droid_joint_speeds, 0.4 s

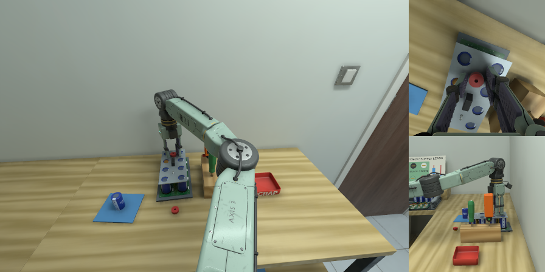R joints 37 99 -83 65 95 -100 -164, 858 -50 100, 0 0 -100, 21 -98 0, 35. Torso joints 601. Base. Camera 243 -24 553, 82 -23 -52, -27 -96 0

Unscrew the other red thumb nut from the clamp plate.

[0.00, 0.04, -0.05, -0.01, 0.06, 0.03, 1.25, 0.71, -0.003, 0.000, 0.000, 0.000]
